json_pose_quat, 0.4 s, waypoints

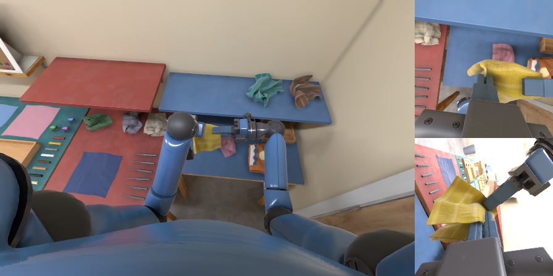R 476 17 1175, -6 99 -12, 2 13 99, 6. L 472 96 1182, 52 -4 -85, -7 -100 0, 2. Base. Camera 97 7 1754, 51 6 -86, 11 -99 0
{"right": {"position": [0.476, 0.017, 1.175], "rotation": [0.030, 0.011, -0.750, -0.661], "gripper": 0.006}, "left": {"position": [0.472, 0.096, 1.182], "rotation": [0.011, 0.962, -0.031, 0.271], "gripper": 0.002}, "base": [0.000, 0.000, 0.000]}

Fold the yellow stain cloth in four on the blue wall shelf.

{"right": {"position": [0.510, 0.018, 1.175], "rotation": [0.035, 0.018, -0.773, -0.634], "gripper": 0.004}, "left": {"position": [0.506, 0.097, 1.182], "rotation": [0.013, 0.965, -0.022, 0.263], "gripper": 0.000}}
